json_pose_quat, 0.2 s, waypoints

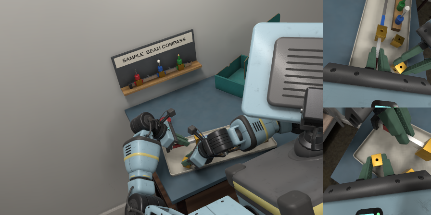R 529 152 37, 54 41 -73, 61 -79 0, 24. L 600 122 56, -11 -67 -73, -99 17 -1, 7. Base. Camera -177 389 898, 76 -20 -62, -38 -91 -17
{"right": {"position": [0.529, 0.152, 0.037], "rotation": [0.116, -0.881, -0.302, -0.345], "gripper": 0.024}, "left": {"position": [0.600, 0.122, 0.056], "rotation": [0.278, 0.599, -0.712, 0.239], "gripper": 0.007}, "base": [0.000, 0.000, 0.000]}

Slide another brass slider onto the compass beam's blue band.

{"right": {"position": [0.529, 0.152, 0.039], "gripper": 0.001}, "left": {"rotation": [0.280, 0.598, -0.712, 0.240], "gripper": 0.000}}
